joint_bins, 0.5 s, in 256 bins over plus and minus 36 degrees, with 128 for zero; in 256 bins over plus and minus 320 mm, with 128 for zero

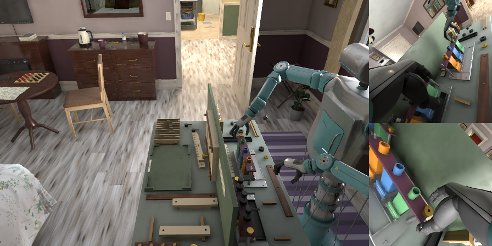R joints 89 62 -117 109 42 -35 57, 471 -277 131, 0 0 -100, 95 31 0, 70, tips 15 4 125, 21 89 125, 4 89 125. L joints 70 74 -93 141 31 -40 49, 360 171 214, 16 -14 -98, -75 63 -21, 58, tips 15 -10 124, 22 -83 126, 4 -83 125. Torso joints 419. Base. Camera 808 1016 1050, 1 -84 -54, -100 0 -2

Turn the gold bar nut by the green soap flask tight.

140 118 113 120 148 147 100 186 128 128 128 128 128 128 128 128 128 128 128 128 128 128 128 128 156 128 128 128 128 128 128 128 128 128 128 128 128 128
